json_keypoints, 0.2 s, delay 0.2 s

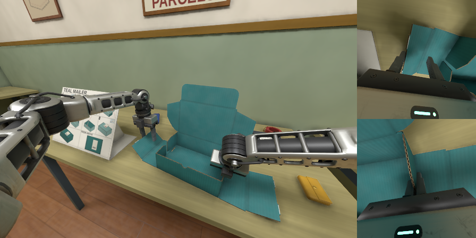R 492 -23 19, 46 -3 -89, -7 -100 0, 3. L 528 345 57, -1 -9 -100, -9 -99 9, 55. Base. Camera 123 33 410, 83 32 -46, 36 -93 0
{"right": {"points": [437.1, -19.8, 125.0, 493.1, -11.7, 18.6, 491.6, -34.7, 18.5]}, "left": {"points": [528.8, 355.6, 176.3, 524.4, 307.6, 60.1, 530.9, 382.4, 53.5]}, "base": [0.0, 0.0, 0.000]}

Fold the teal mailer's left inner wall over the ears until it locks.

{"right": {"points": [436.4, -19.6, 111.9, 492.5, -12.6, 5.6, 491.3, -32.5, 5.5]}, "left": {"points": [527.3, 336.0, 192.1, 521.5, 293.3, 76.8, 528.5, 347.9, 69.5]}, "base": [-0.1, 0.0, 0.000]}
